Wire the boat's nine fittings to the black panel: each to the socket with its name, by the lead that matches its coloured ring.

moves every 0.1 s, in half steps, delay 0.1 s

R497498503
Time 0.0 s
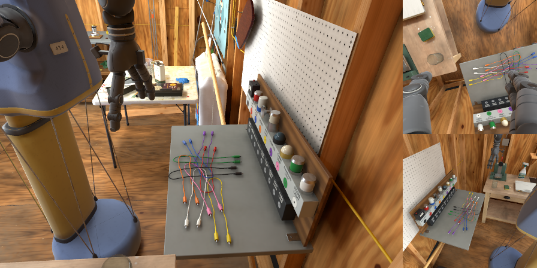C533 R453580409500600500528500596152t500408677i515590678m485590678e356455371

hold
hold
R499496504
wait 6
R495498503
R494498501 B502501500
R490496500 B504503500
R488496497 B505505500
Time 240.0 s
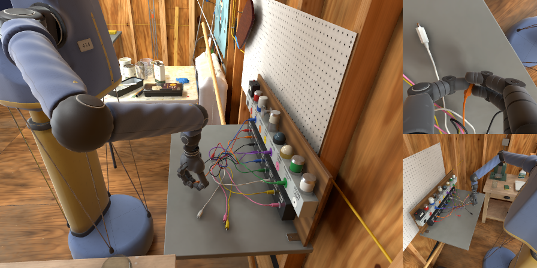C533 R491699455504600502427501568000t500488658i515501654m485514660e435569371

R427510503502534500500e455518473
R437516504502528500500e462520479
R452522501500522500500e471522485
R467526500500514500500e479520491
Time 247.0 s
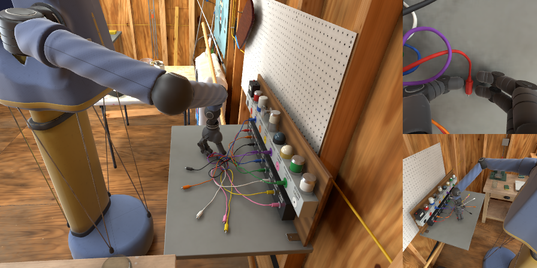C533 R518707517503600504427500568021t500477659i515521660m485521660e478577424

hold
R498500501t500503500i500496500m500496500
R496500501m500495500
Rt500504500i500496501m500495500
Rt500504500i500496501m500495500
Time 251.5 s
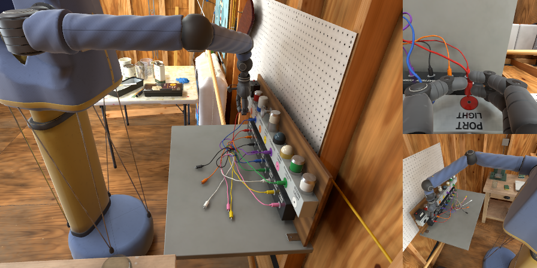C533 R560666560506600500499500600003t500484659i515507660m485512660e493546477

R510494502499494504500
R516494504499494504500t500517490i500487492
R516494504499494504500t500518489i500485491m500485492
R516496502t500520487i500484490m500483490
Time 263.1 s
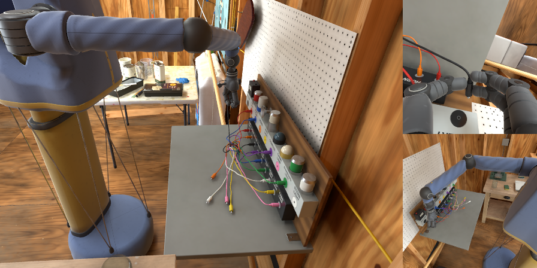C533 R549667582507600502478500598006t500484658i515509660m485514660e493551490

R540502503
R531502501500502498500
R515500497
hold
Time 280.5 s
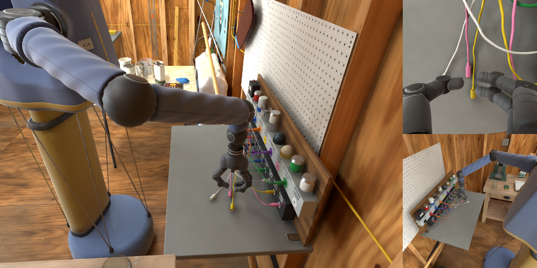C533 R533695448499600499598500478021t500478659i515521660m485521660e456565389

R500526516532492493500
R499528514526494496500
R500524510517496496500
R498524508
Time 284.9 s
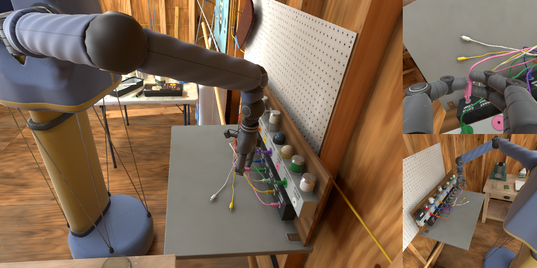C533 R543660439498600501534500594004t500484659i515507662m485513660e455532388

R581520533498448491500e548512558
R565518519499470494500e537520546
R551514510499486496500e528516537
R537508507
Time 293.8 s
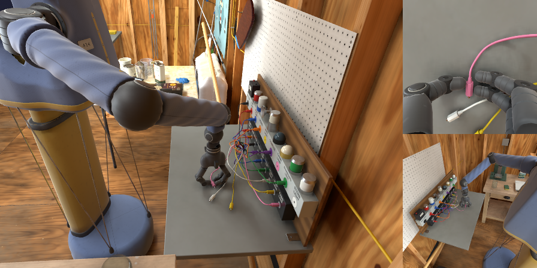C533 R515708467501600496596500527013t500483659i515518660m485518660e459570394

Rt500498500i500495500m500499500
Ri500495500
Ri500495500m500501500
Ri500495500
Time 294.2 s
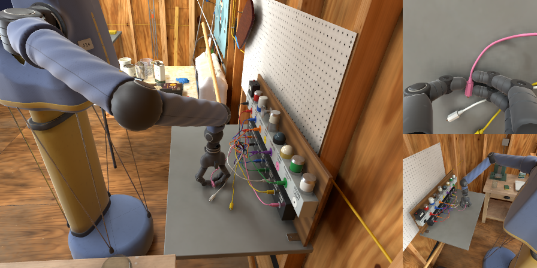C533 R515708467501600496596500527010t500482659i515513660m485516660e459570394

Ri500495500
Ri500495500
Rt500504498i500498498m500496498
Rt500512494i500493495m500490495
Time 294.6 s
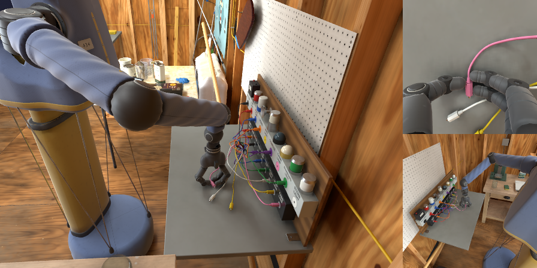C533 R515708467501600496596500527009t500481659i515508660m485517660e459570394

Rt500519489i500487492m500484492
Rt500516491i500489493m500487493
R500494502t500513493i500489495m500489495
R500480502t500513493i500489494e502484499
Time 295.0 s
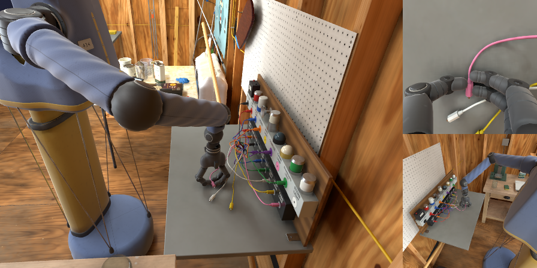C533 R514708467501600496596500527005t500484657i515509659m485515659e459570394

R498460500498498500500
R504440484498488500500m500488494
R508424467500476500500
R513418445500464500500t500514492i500488493m500487493
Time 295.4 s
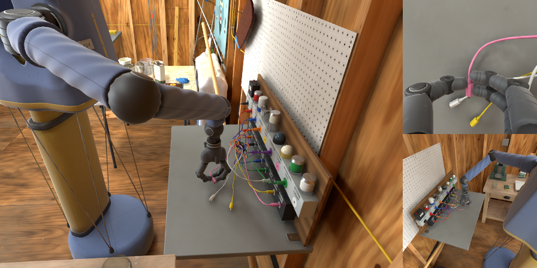C533 R515698465502600495594500533005t500485658i515509660m485515660e459564392

R518418432500452500500t500516490i500486492m500485492e470432462
R525418430500446502500t500518489i500485491m500484491e471428465
R532416436500444502500t500519488i500484490m500483491e472432471
R547410449500442500500e483434486
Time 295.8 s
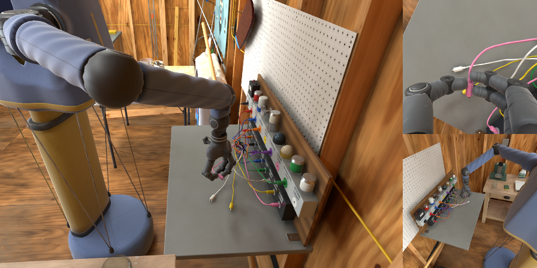C533 R520680450503600497576500565004t500485658i515509660m485515660e452549383

R564408466500438500500e499434504
R583420487500436502500e527444533
R600440503500434502500e550460557
R609476509498436501500e562482570
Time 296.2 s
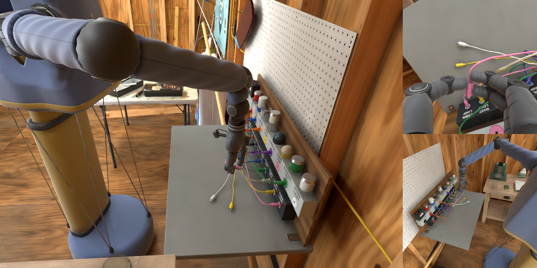C533 R536662444503600500538499593004t500485658i515509660m485515660e452535384

R602512510498442500500e565506575
R583524507499460498500e551518561
R565518505499478498500e541522551
R547514503499490498500e533520543
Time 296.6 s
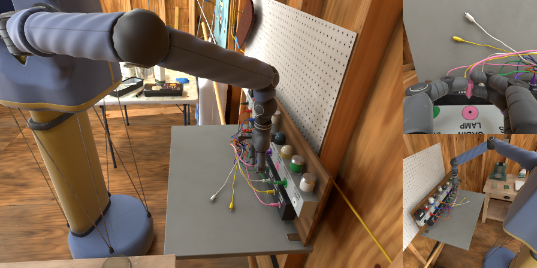C533 R557664445502600500502500600004t500485658i515509660m485515660e465533399

R536508504
R520502503
Rt500516491i500486492m500486492
Rt500513493i500488494m500488494
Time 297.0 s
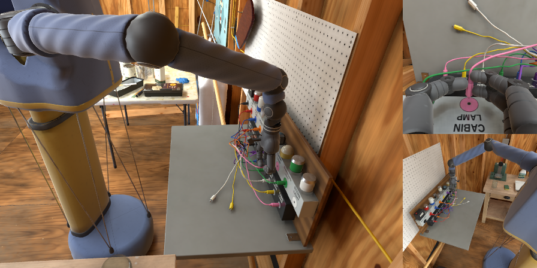C533 R564666445502600500499500600004t500485658i515509660m485515660e470535406

hold
R500496502
R507496504500494500500
R518494504500490498500
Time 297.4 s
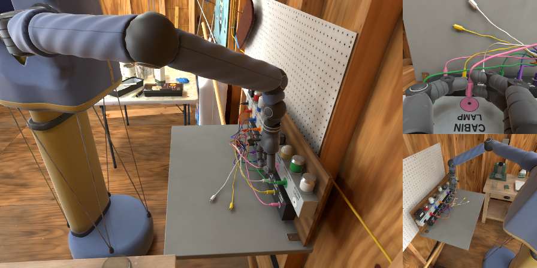C533 R564666445503600500499500600004t500485658i515509661m485515661e470535406

R521496505
R519496505500498500500
R522496503t500515491i500486492m500486493
R524498504t500517490i500485491m500485492
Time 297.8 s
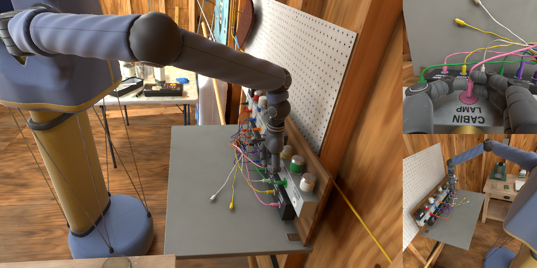C533 R568665445503600500495500600004t500485658i515509661m485515661e471536409

R518500504t500518489i500483490m500483491
Rt500519488i500482489m500483490
hold
hold
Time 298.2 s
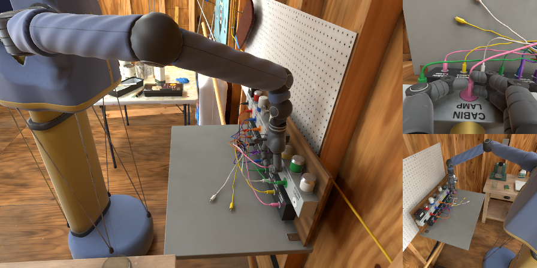C533 R569665445503600500495500600004t500485658i515509661m485515660e473536411

hold
R506500501t500517490i500485491m500485492
R501500502t500508495i500495495m500493495
R501500502t500497500i500507499m500502499
Rt500493501i500511500m500505500
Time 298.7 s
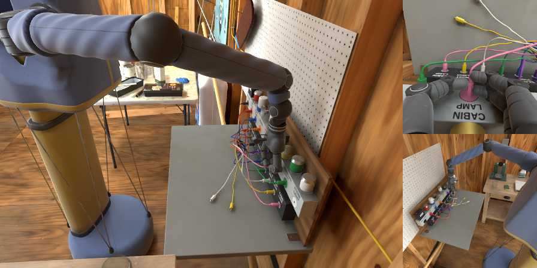C533 R569665445503600500495500600004t500485658i515509660m485515660e472536410

R501498504t500493501i500511500m500505500
Rt500493501m500505500
R497494503t500498501i500502500
R495490503m500504500
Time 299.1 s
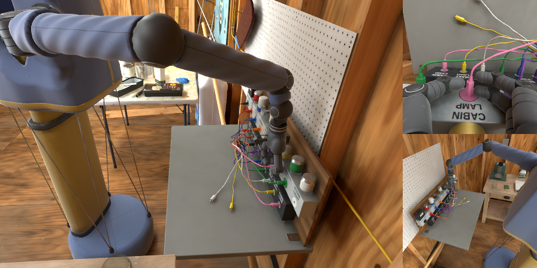C533 R570666445503600500494500600019t500478658i515521660m485519660e472536410

R491472502t500501500m500502501
R481456502500506500500m500500501
R452454501500532500500m500498500e475480465
R424466499500558500500e460492443
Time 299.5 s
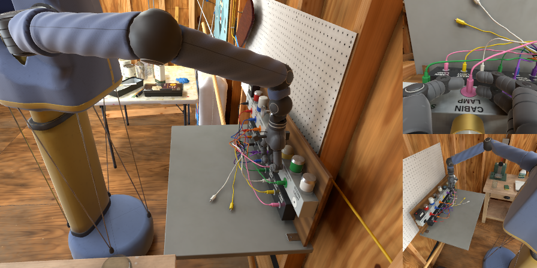C533 R568661445503600500496500600021t500478659i515520660m485522660e470533407

R412486498500574500500e457512439
R412504498500582502500t500499500i500501500m500501500e460530443
R418518501501584502500m500501500e466536453
R423530503501584502500
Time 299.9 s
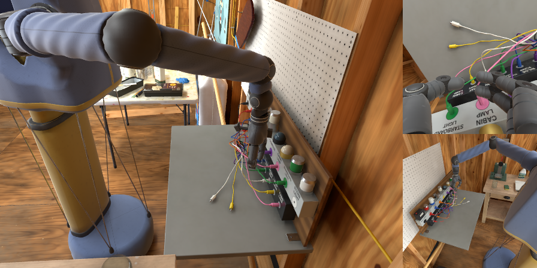C533 R550657444504600498547500588020t500478658i515520660m485521660e460533394

R428538502500584502500
R432548500500584502500e476554470
R436556499500584502500e480556473
R440564500500586500500
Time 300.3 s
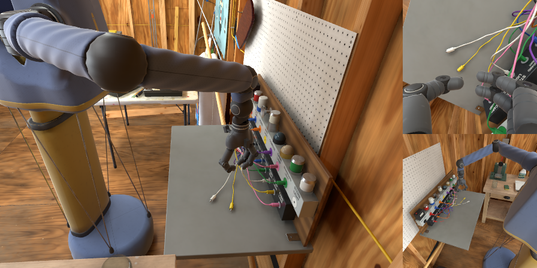C533 R534666444502600496590500543022t500477658i515521660m485521660e453543385

R444572501500586500500e483564484
R447574500500584502500e481566485
R452570501500578502500e480566487
R456564502500572500500e482560490
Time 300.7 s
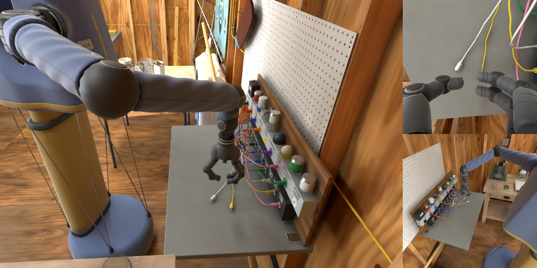C533 R522682443499600495598500479022t500477658i515521660m485522660e449556381

R465550502500556500500e482546490
R475530502500536500500e487532493
R487512501500518500500e493518496
R495502503e496514499
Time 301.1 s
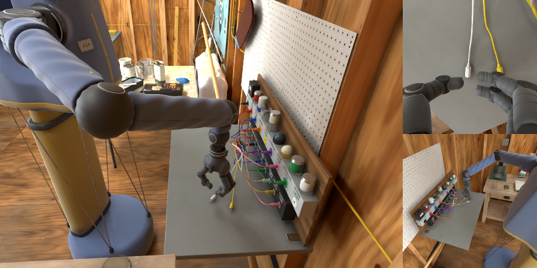C533 R514694443497600496580500440022t500477658i515521660m485522660e446566379

Re498506500
hold
R499500504
R501510506
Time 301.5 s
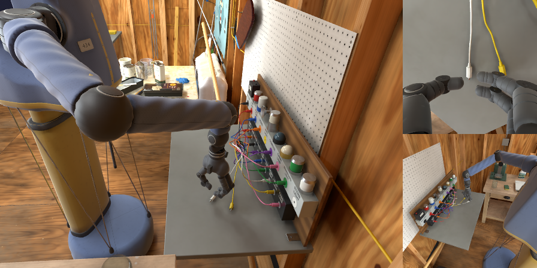C533 R514694443497600496579500439022t500477658i515521660m485522660e445567379

R504522511500498500500
R505530514
R506534512500498500500
R504532509
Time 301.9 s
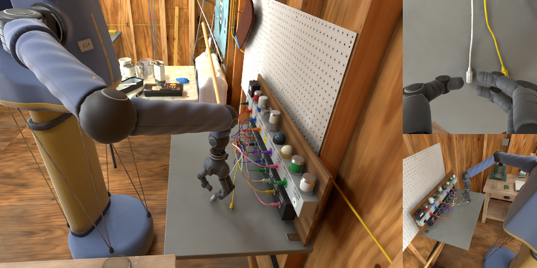C533 R515699445497600496580500439022t500477658i515521660m485522660e447570381

R501526506500498498500
R499522504
R497520503e504512507
R499512504
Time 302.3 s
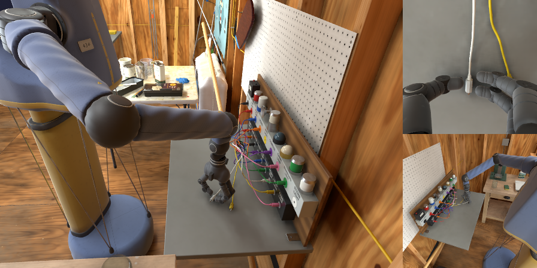C533 R516706446497600496580500440022t500477658i515521660m485522660e447574382

hold
hold
R498500501t500504500i500497501m500496500
R496500501t500505500i500496501m500495500
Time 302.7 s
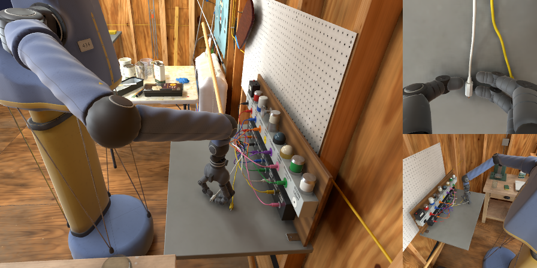C533 R516708446497600497580500440021t500477658i515520659m485521660e448575383

hold
Rt500504500i500496501m500495500
Ri500496501m500495500
Rt500503500i500496501m500495500
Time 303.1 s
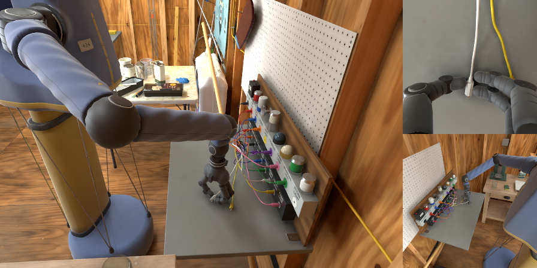C533 R516708446498600497580500440011t500482658i515516659m485516660e448575383

Rt500498500i500496501m500501500
Ri500496501
R497500503i500495500
Ri500495500
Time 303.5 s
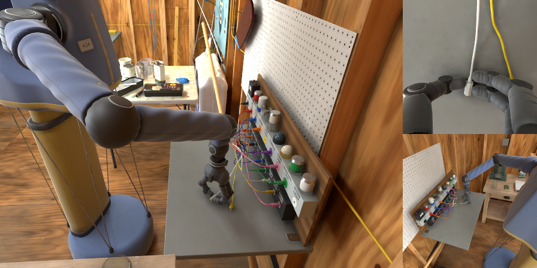C533 R516708446498600497580500440010t500481658i515512660m485516660e448575382

Ri500495500
Rt500505498i500498499m500496498
Rt500512494i500493496m500490495
Rt500519489i500488492m500485492
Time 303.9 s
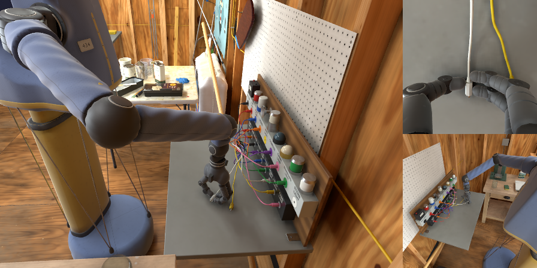C533 R516708446497600497580500440008t500482658i515509659m485516660e448575383

Rt500520488i500486491m500484491
R498496501
R498480501i500485492
R499460498498498500500t500518489m500484492
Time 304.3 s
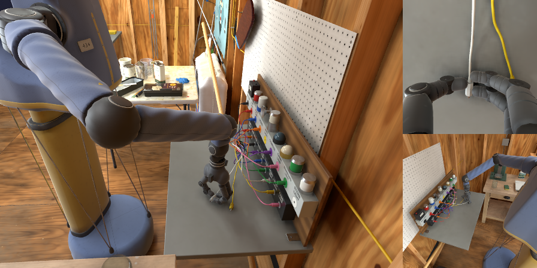C533 R515707446497600497580500440005t500485657i515509659m485514659e448575383

R503440478498484500500
R509430453500470500500e485448476
R517430428500458500500
R519436410500448500500
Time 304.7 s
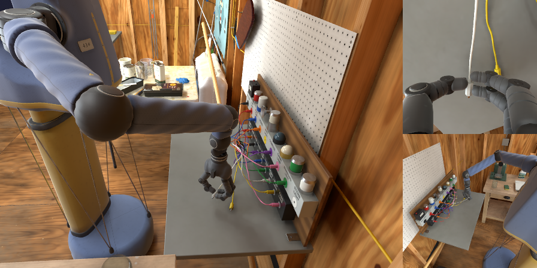C533 R517695438498600496589499454005t500485657i515510660m485514660e445567378

R519440404500444502500
R520440406498442501500e473448475
R524436407498438500500e476444478
R529432412498434500500e479444483
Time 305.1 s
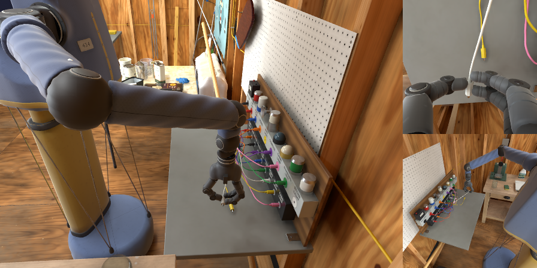C533 R522682418500600496600500496005t500485657i515510660m485514660e438555371

R537428429498426500500
R550426446498420500500
R557434466498416500500
R562444482498414500500e534460529
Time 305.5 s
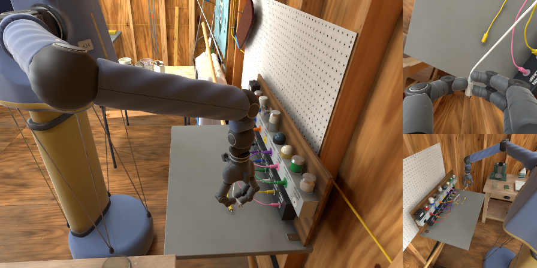C533 R531667404502600496586500551004t500485657i515510660m485514660e435543369

R566462489499416498500e543462537
R572480490499416498500t500518489i500483490m500483491
R572502490499418498500
R574518491499424498500
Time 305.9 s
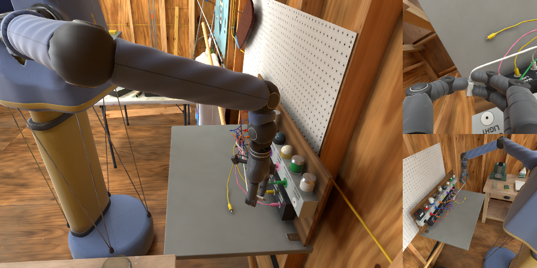C533 R547660401505600499539499592004t500486657i515511660m485514660e443534376

R568524491499440498500
R563520496499458498500
R551514500499478498500e550516551
R543506502499492498500
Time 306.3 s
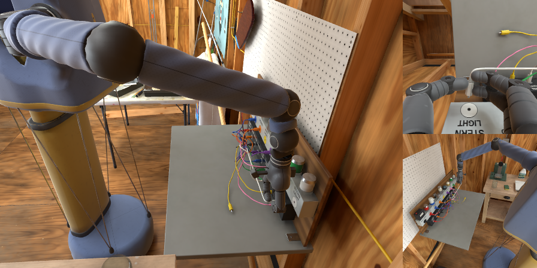C533 R561665399505600501500499600004t500486658i515511661m485515660e454536387

R522500501
R506500501
hold
hold
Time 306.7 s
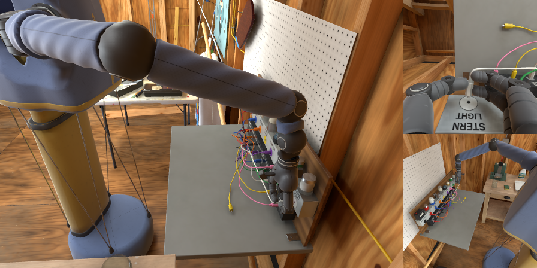C533 R566666399506600500498500600004t500486658i515511661m485515660e459537392

R503498503500494502500
R510498502499490504500
R516498504499490504500
R516500502498492501500
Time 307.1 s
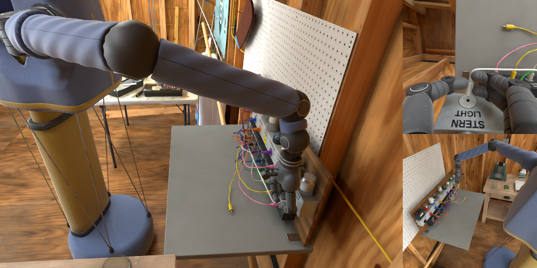C533 R567665399504600501494500600004t500486658i515511661m485515660e461537394

R514500501
R516498502
R522500503500500500500
R522502503
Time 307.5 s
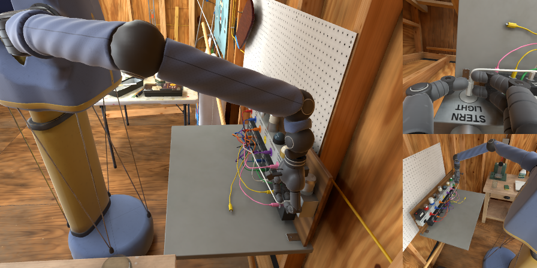C533 R570665399504600500491500600004t500486658i515511661m485515660e464538398

hold
R514500503
hold
hold
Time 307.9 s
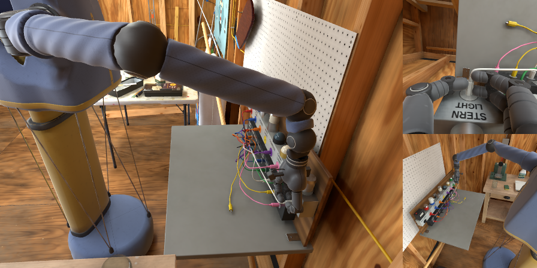C533 R571665399504600500491500600004t500486657i515511661m485515660e465539400

R505502503t500516490i500484490m500484491
R500502502t500507495i500493494m500492495
R500502502t500496500i500505498m500502499
Rt500493502i500508500m500505500
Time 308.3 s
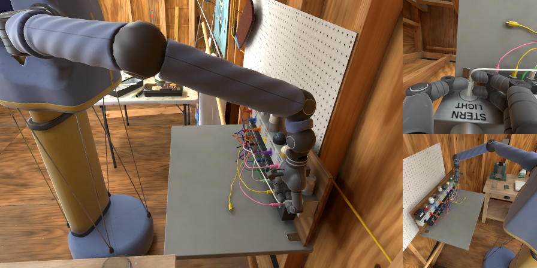C533 R571665399504600500491500600005t500486657i515512660m485515660e465539399

R501500504t500492502i500508500m500505500
Rt500493502i500507500m500505500
R497496505t500498500i500505500
R494492507m500503501
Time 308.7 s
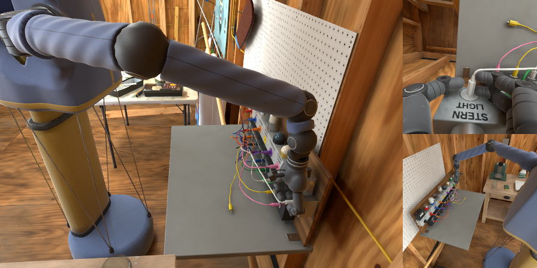C533 R572666399504600500491500600020t500478659i515520659m485520659e465539399

R490474508t500501500
R479456510500506500500m500500501
R447454526500530500500i500499501m500498500
R417466546500554500500i500498501
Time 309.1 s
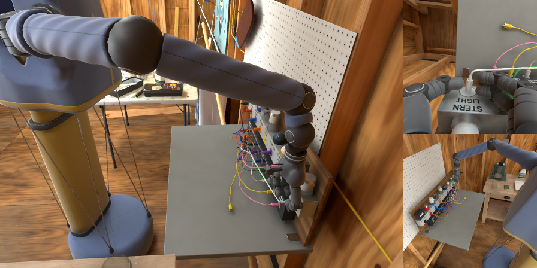C533 R568660400504600500496500600022t500478659i515523660m485522660e462535396

R407486556500568500500
R408506561501574502500t500499500i500499500m500500499
R418530561501576502500m500501500
R431548558501578502500
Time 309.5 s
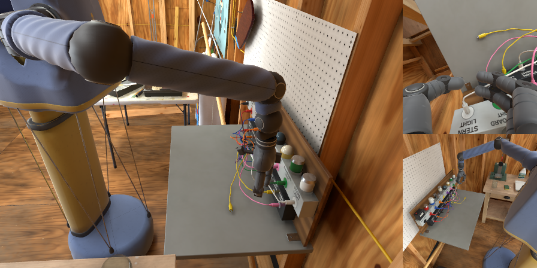C533 R549659412504600498546500589020t500478659i515521661m485520660e450535382

R440566556501580502500e493560488
R449586552502584500500e500566498
R458600548500582500500
R468606542500578500500
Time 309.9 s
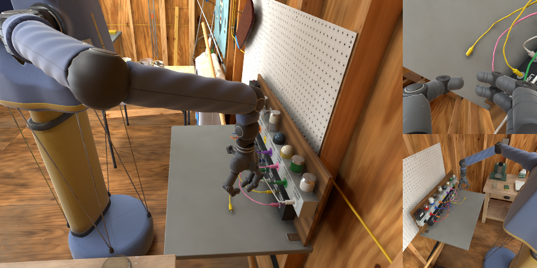C533 R536676423502600496589500546021t500477659i515521660m485521660e447547378

R477592536502566500500
R484566525502548500500
R490536516500528500500
hold
